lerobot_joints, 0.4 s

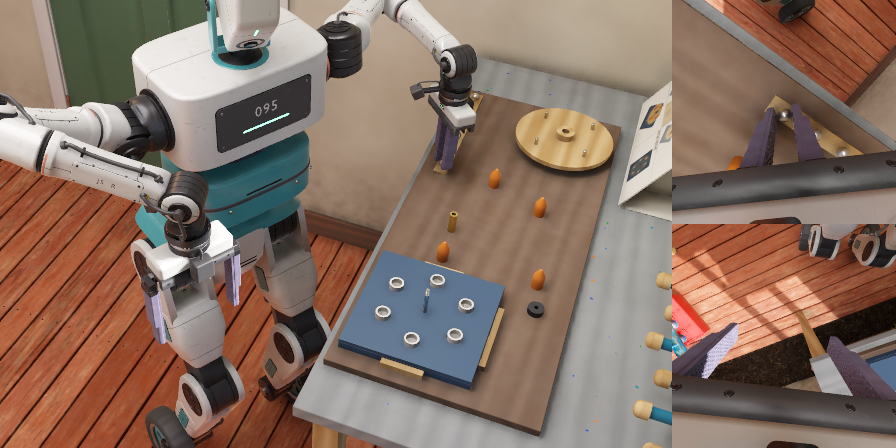R joints -22 128 28 125 120 -72 47, 350 -280 180, 0 0 -100, 0 100 0, 128. L joints 98 129 -105 138 -100 88 -96, 170 461 44, 0 0 -100, -96 27 0, 23. Torso joints 362. Base. Camera 1240 -733 1312, -56 47 -68, 61 79 4
{"right_j1.pos": -22.0, "right_j2.pos": 128.2, "right_j3.pos": 28.5, "right_j4.pos": 125.2, "right_j5.pos": 120.3, "right_j6.pos": -71.6, "right_j7.pos": 47.0, "right_grip.pos": 100, "left_j1.pos": 97.9, "left_j2.pos": 129.0, "left_j3.pos": -104.9, "left_j4.pos": 138.2, "left_j5.pos": -99.6, "left_j6.pos": 88.1, "left_j7.pos": -96.0, "left_grip.pos": 18, "t1.pos": 362.0, "forward.pos": 0.0, "left.pos": 0.0, "turn_left.pos": 0.0}

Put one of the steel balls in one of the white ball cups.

{"right_j1.pos": -22.0, "right_j2.pos": 128.2, "right_j3.pos": 28.5, "right_j4.pos": 125.2, "right_j5.pos": 120.3, "right_j6.pos": -71.6, "right_j7.pos": 47.0, "right_grip.pos": 100, "left_j1.pos": 97.9, "left_j2.pos": 129.0, "left_j3.pos": -105.0, "left_j4.pos": 138.2, "left_j5.pos": -99.6, "left_j6.pos": 88.0, "left_j7.pos": -96.0, "left_grip.pos": 8, "t1.pos": 362.0, "forward.pos": -0.1, "left.pos": 0.0, "turn_left.pos": 0.0}
